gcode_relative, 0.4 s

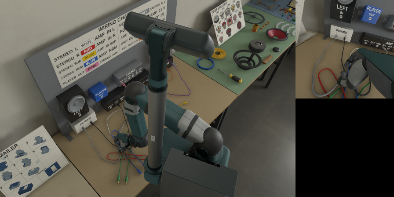R 108 466 37, -33 31 -89, 64 76 3, 10, tips 17 29 107, 17 65 108, 6 44 74. Base. Camera -473 30 1326, 59 24 -77, 38 -93 0

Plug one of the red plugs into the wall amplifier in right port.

G91 G1 X-25.2 Y20.8 Z-16.8 A0.4 B2.5 C0.8 S10.6
